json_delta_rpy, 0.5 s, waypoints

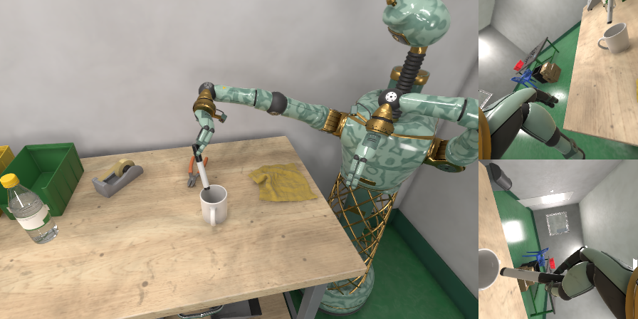R 518 -407 1049, 69 1 -72, 46 76 45, 6, tips 14 27 104, 13 54 105, 5 37 56. L 327 -29 1015, 0 0 -100, -100 0 0, 81, tips 13 10 103, 18 -89 104, 3 -89 105. Camera 963 15 1495, -66 -43 -62, -55 84 1

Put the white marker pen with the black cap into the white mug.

{"right": {"position": {"x": -6.4, "y": 11.7, "z": 0.8}, "rotation": {"roll": -8.9, "pitch": -1.3, "yaw": 8.0}, "grip": 0.00, "thumb": {"thumb_x": 0.2, "thumb_y": 4.1, "thumb_z": -1.1}, "index": {"index_x": 1.2, "index_y": -4.3, "index_z": -1.2}, "middle": {"middle_x": -0.1, "middle_y": -0.1, "middle_z": 0.4}}, "left": {"position": {"x": -0.2, "y": -0.1, "z": 0.1}, "rotation": {"roll": -0.1, "pitch": 0.0, "yaw": 0.0}}}
